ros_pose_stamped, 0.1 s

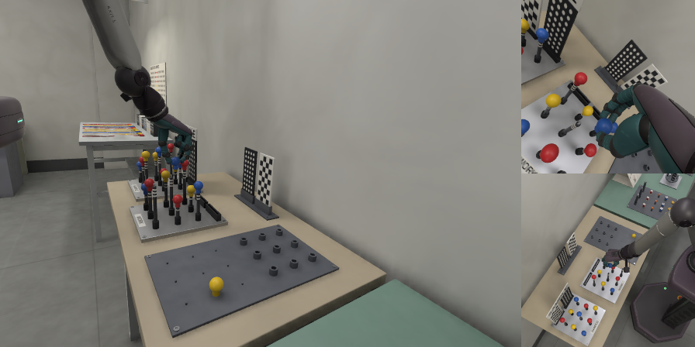R 450 226 1021, 0 0 -100, 90 43 0, 20, tips 15 30 124, 23 64 125, 6 65 125, -10 43 56, -22 42 50. Base. Camera 369 -553 1208, 40 87 -27, 91 -40 8
pose: {position: {x: 0.4497, y: 0.2256, z: 1.0206}, orientation: {x: 0.533, y: 0.846, z: 0.001, w: 0.001}}
gripper: {position: 0.0196}
thumb: {thumb_x: 0.0153, thumb_y: 0.0301, thumb_z: 0.1239}
index: {index_x: 0.0234, index_y: 0.0642, index_z: 0.1251}
middle: {middle_x: 0.0061, middle_y: 0.0653, middle_z: 0.1248}
ring: {ring_x: -0.0098, ring_y: 0.0425, ring_z: 0.0559}
little: {little_x: -0.0218, little_y: 0.0417, little_z: 0.0505}
base: {forward: 0.0000, left: 0.0000, turn_left: 0.000}

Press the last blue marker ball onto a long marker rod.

pose: {position: {x: 0.4427, y: 0.2509, z: 1.0161}, orientation: {x: 0.509, y: 0.861, z: 0.000, w: 0.002}}
gripper: {position: 0.0049}
thumb: {thumb_x: 0.0180, thumb_y: 0.0537, thumb_z: 0.1150}
index: {index_x: 0.0221, index_y: 0.0525, index_z: 0.1213}
middle: {middle_x: 0.0058, middle_y: 0.0534, middle_z: 0.1199}
ring: {ring_x: -0.0100, ring_y: 0.0425, ring_z: 0.0559}
little: {little_x: -0.0211, little_y: 0.0409, little_z: 0.0511}
base: {forward: -0.0001, left: -0.0002, turn_left: 0.000}
